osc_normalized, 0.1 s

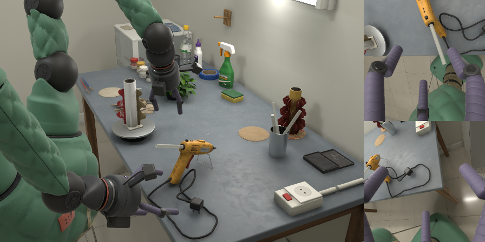R 436 -39 1000, 46 75 -49, 86 -51 1, 102. L 314 320 1054, -3 38 -93, 89 -41 -19, 71. Camera 736 -713 1574, -31 83 -46, 94 35 0

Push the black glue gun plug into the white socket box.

[0.000, 0.000, 0.000, 0.000, 0.000, 0.000, -1.00, 0.073, -0.066, -0.109, -0.001, 0.000, -0.016, -0.40]
